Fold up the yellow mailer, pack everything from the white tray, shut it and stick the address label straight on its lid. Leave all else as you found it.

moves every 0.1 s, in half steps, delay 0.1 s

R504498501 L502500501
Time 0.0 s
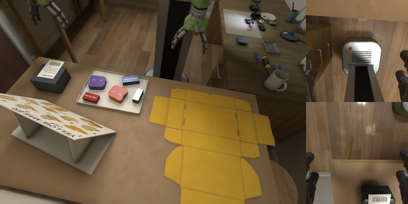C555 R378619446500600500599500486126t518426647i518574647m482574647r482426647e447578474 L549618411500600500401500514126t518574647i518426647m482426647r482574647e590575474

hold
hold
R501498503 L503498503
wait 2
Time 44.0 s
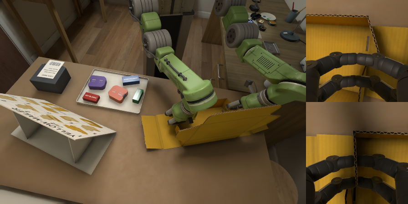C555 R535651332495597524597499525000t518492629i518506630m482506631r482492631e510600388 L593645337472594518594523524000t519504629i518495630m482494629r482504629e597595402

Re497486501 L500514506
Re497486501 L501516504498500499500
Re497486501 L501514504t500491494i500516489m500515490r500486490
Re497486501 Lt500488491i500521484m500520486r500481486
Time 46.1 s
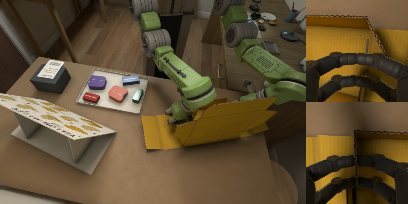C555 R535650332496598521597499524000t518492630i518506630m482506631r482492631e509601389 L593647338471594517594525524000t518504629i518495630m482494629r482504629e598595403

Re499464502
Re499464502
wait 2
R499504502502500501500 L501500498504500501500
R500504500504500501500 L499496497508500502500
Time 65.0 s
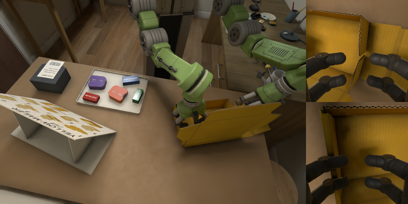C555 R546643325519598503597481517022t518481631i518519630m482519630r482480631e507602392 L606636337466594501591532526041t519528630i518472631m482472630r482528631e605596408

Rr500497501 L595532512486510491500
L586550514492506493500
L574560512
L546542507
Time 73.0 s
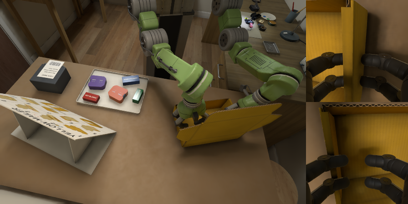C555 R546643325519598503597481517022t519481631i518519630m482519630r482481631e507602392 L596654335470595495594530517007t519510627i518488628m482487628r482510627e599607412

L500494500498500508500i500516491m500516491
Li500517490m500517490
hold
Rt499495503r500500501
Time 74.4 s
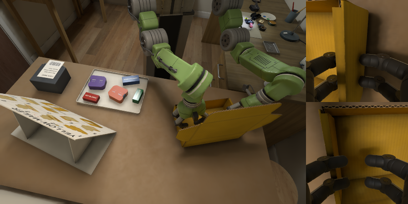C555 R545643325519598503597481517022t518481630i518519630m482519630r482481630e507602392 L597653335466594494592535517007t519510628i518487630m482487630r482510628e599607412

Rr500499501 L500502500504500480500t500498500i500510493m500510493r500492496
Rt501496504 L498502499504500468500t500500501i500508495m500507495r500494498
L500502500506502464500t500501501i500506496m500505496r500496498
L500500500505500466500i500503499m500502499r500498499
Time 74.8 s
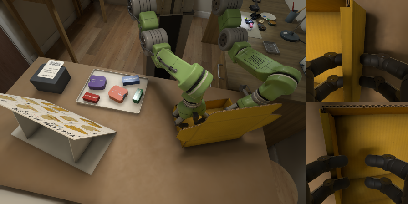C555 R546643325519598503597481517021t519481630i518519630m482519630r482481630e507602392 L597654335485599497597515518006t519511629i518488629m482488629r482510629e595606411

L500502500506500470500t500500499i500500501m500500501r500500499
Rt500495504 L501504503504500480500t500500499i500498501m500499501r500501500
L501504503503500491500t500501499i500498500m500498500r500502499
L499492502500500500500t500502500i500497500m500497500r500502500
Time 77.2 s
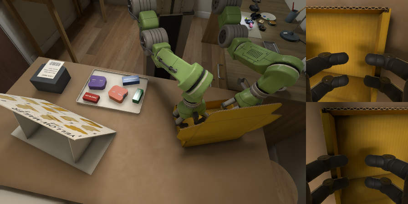C555 R545642325519598504597481517025t519478633i518519630m482519630r482480631e507601392 L590643333483598497597518517023t518519631i518481631m482480630r482519631e593601409

R450438511496500511500t500499500r500501499 L534484507504500474500
R431446517496500520500t500504498r500501500 L530490510506500470500t500501500r500501500
R417456521496500524500t500505497 L518510508502502480500t501497498i500499500r500497499
R418464519498500525500 L507534504501500492500t501496497r500496498
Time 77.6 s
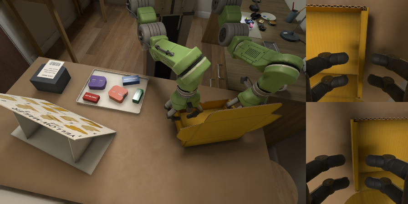C555 R532631327507600500598493518024t519479632i518519630m482519630r482481631e504595396 L597642334499600500598501518027t518523632i518481631m482480630r482523632e592599409

R448480512499500516500 L499548502501500498500
R480492504 L500546500t500498499
L500528500
hold
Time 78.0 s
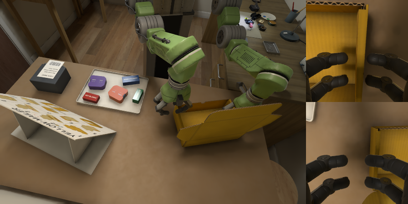C555 R525629329501600500598499518022t519481631i518519630m482519630r482481631e503592398 L597650334500600501598500518024t519520630i518480631m482480630r482520631e592603409

hold
Lt500498500i500504499m500503500r500496500
Lt500496500i500506499m500505500r500495500
Lt500496500r500495500
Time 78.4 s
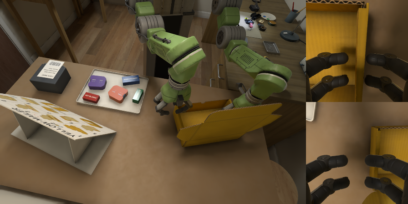C555 R525628329500600500598500518022t519481631i518519630m482519630r482481631e503591398 L597650334500600500598500518019t518518630i518482631m482482630r482518631e592603410

R499500502 Lt500496500i500505500m500505500r500495500
Re499478502 Lt500497500i500505500m500505500r500495500
Re499478502 Lt500497500r500495500
Lt500497500i500505500m500505500r500501500
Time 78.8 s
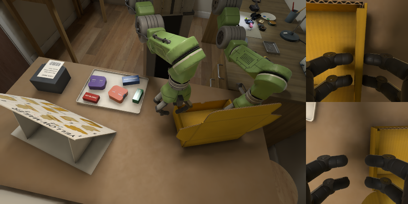C555 R525629329500600500598500518022t519481631i518519630m482519630r482481631e503591399 L597650334500600500598500518009t518514631i518488630m482488630r482513631e592603410

Lt500496500i500505500m500505500
Lt500501500i500501500m500501500r500499499
L501500503t500497498i500505497m500505497r500492497
Lt500493495i500510493m500509493r500486493
Lt500491494i500513491m500513492r500485492
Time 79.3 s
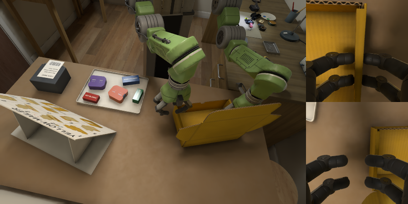C555 R525629329500600500598500518022t519481631i518519630m482519630r482481631e503591399 L597650334500600500598500518006t518513630i518490630m482490630r482512630e592603410

hold
hold
Lt500493496
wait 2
R499500504
L501498504
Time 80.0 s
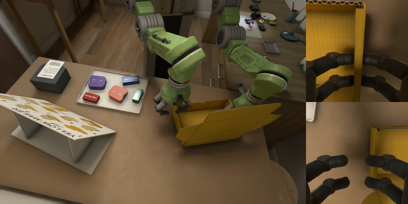C555 R525629329500600500598500518022t519481631i518519630m482519630r482481631e503591399 L597650334500600500598500518004t518511630i518491630m482490630r482511630e592603410

hold
hold
hold
B496501494
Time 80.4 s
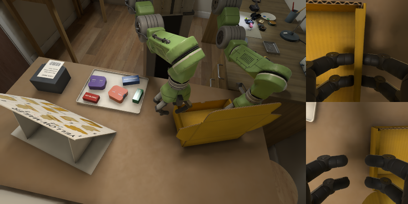C555 R525629329500600500598500518022t519481631i518519630m482519630r482481631e502591399 L597650334500600500598500518004t518511630i518491630m482490630r482511630e592603410

B486505479
B474510460
Re501486498 B466513447
Re501484498 Le499502496 B465514445
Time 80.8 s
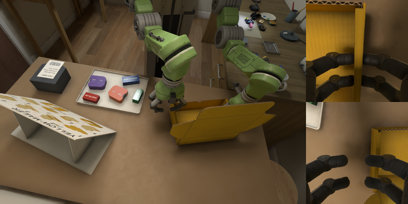C555 R516629336500600500599500510022t519481631i518519630m482519630r482481631e498590412 L588651336500600500599500510004t518511630i518491630m482490630r482511630e588604415

B470512454
B480507470
hold
R500506487502500501500
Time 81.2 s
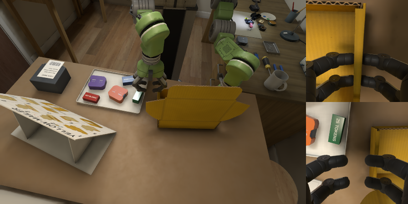C555 R503628354500600499600500499022t519481631i518519630m482519630r482481631e495589425 L575649345500600499600500499004t518511630i518491630m482490630r482511630e584604419

hold
hold
L499496508
hold
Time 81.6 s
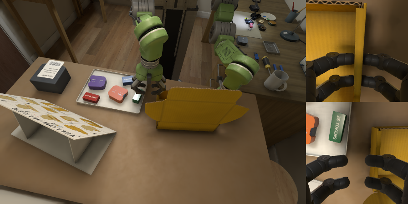C555 R503629351500600501600500499022t519481631i518519630m482519630r482481631e495589425 L575651342500600500600500499004t518511630i518491630m482490630r482511630e584604418

hold
hold
hold
hold
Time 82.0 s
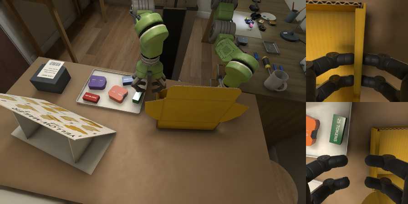C555 R503629352500600500600500499022t519481631i518519630m482519630r482481631e495589425 L575650344500600500600500499004t518511630i518491630m482490630r482511630e584604418

hold
Rt500495505i500506505m500506505r500495505
Rt500482513i500521515m500521515r500479514
Rt500462517i500541517m500541517r500460517
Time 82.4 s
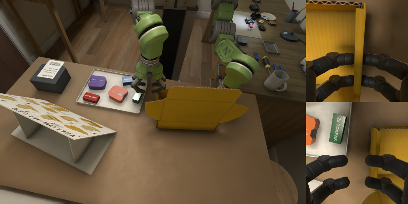C555 R503629352500600500600500499028t519478634i518522633m482522633r482478634e495589425 L575650343500600500600500499004t518511630i518491630m482490630r482511630e584604419

Rt500457511i500546510m500546510r500454510
Ri500531502m500530502r500470502
Rt500481498i500518498m500518498r500482498
hold
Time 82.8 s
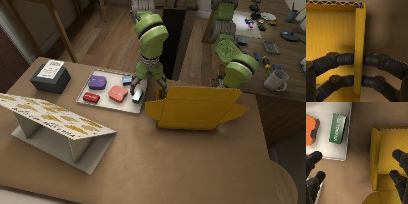C555 R503629352500600500600500499120t519433648i518569648m482568648r482432648e495589425 L575650343500600500600500499004t518511630i518491630m482490630r482511630e584604418

hold
R459506522t499503500i500497500m500498500r500502500 Lt500495497i500510494m500510494r500489494e500510494
R419512543t499512500i500491500m500491500r500508500 Lt500498499i500504498m500504498r500496498
R398516555500502500500t500513500i500488500m500488500r500512500 Lt500501500i500499500m500499500r500500501
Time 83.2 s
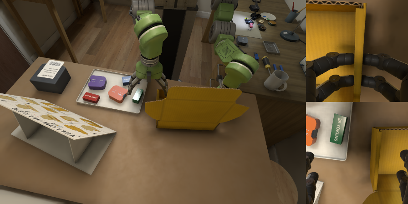C555 R498630354500600500600500499126t518429647i518572647m482572647r482428647e492591429 L575651343500600500600500499005t518511630i518491630m482490630r482511630e584605418

R396514554t500510499i500489499m500489499r500510499e475516544 Lt500501500r500501500
R398518555t500506500i500496500m500496500r500508500e477518539 Lt500502500i500498500m500498500r500502500
R398518553502502501500t500503500i500496500m500496500r500504500e480514535 L502496501t500502500i500498500m500498500r500502500
R399518551t500495501i500496501m500496501r500503501e482518530 L502474501t500505500i500494500m500494500r500505500
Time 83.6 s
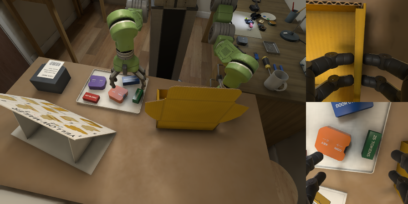C555 R477633365501600499600499498102t518442647i518560647m482561647r482440647e487594439 L575650343500600500600500499009t518514630i518488630m482488630r482513631e584605418

R398518553t500501501i500486501m500486501r500511501 L501452503t500506500i500492500m500493500r500507500
R398518555501502503500t500500499i500499500m500499500r500501500 L501438504m500494500
R398516555t500505500i500496500m500496500r500504500 L505440510499500502500r500503500
R398516553t500501499i500506499m500505499r500496499 L525450540491502508500
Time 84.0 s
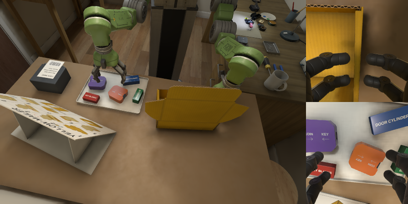C555 R456637375501600500600499497095t518442647i518553647m482553647r482446648e484597444 L576641344500600500600500499022t518520630i518481630m482481630r482520631e585600417

R406516549r500497499 L544464571482502511500
R440510535 L556470592478502516500
R475502517 L557470595478502516500
Rm500501500e499502497 L558472593478502516500e519510616
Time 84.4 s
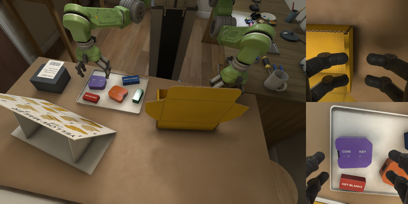C555 R441640383501600500600499496098t518443647i518557647m482556647r482443647e482597445 L584633357491599486600509497024t518520630i518480630m482481630r482520631e590606438

L554476585480504515500
L532484555486502510500
L511496523
hold
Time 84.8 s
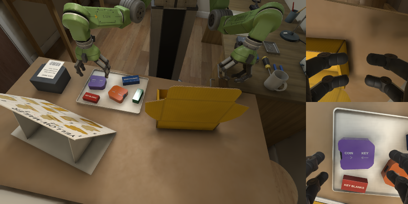C555 R441640383500600500600500496099t518443647i518557647m482557647r482443647e482597445 L592628371482595474598517494024t518520630i518480630m482481630r482520631e591607453

hold
hold
hold
L503498505
